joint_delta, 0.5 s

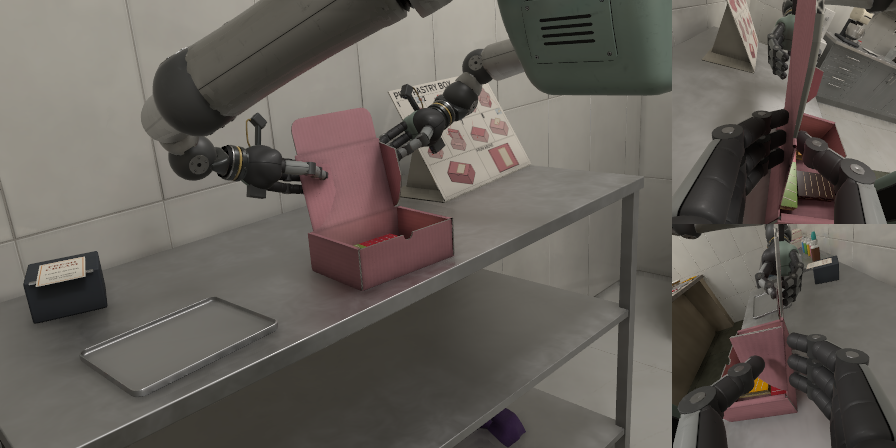R joints 58 46 -72 76 -47 46 135, 581 -111 972, -2 94 -33, 97 -6 -22, 22, tips 0 -29 144, 23 12 146, 0 11 145, -23 11 145. L joints 60 34 -67 59 -66 46 121, 594 74 968, -12 -94 -33, -96 3 26, 3, tips 0 17 144, 23 -4 146, 0 -4 147, -23 -4 146. Torso joints 792. Base. Camera -317 743 1214, 76 -59 -29, -63 -77 -10

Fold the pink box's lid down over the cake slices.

R607593496627479390492542t500480501i500524501m500525501r500525501 L501500499498499501500497t500488495i500505498m500508496r500510495 B500500500
